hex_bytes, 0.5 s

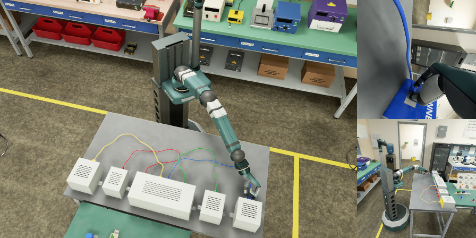R 387 1465 597, -23 58 -78, 96 0 -29, 3, tips 16 33 124, 16 58 126, 7 45 63. Base. Camera 2369, 0 79 61, 100 0 0

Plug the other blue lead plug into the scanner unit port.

7ED7E77EC7815CE75DFFF82B8B677D83674F762800800800800800800
